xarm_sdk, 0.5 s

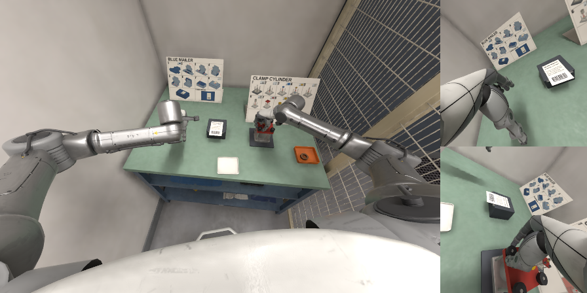R 656 -327 135, 0 -2 -100, 78 63 -1, 12, tips 15 31 134, 16 70 136, 7 47 80, -10 43 71. L 643 81 208, 0 0 -100, -100 0 0, 104, tips 9 10 133, 25 -112 135, 6 -113 135, -11 -113 131. Base. Camera 128 -13 756, 57 -9 -82, -16 -99 0
right.set_servo_cartesian([655.9, -326.6, 135.2, -179.2, 0.6, 128.7])
right.set_gripper_position(94)
right.move_thumb(15.3, 30.9, 134.3)
right.move_index(16.4, 70.1, 135.9)
right.move_middle(7.2, 47.0, 79.6)
right.move_ring(-10.5, 43.4, 71.1)
left.set_servo_cartesian([642.9, 80.7, 208.5, 179.9, 0.1, -90.0])
left.set_gripper_position(850)
left.move_thumb(8.8, 9.9, 133.1)
left.move_index(24.9, -112.5, 134.8)
left.move_middle(6.5, -112.5, 135.3)
left.move_ring(-11.4, -113.2, 131.3)
base.move(0.0, 0.0, 0.0)

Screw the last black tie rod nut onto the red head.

right.set_servo_cartesian([656.6, -327.1, 137.7, -179.9, -0.1, 109.2])
right.set_gripper_position(0)
right.move_thumb(16.5, 47.7, 129.2)
right.move_index(18.4, 53.6, 130.2)
right.move_middle(7.2, 47.2, 74.6)
right.move_ring(-10.5, 43.4, 66.3)
left.set_servo_cartesian([642.7, 80.8, 208.6, 179.9, 0.0, -90.0])
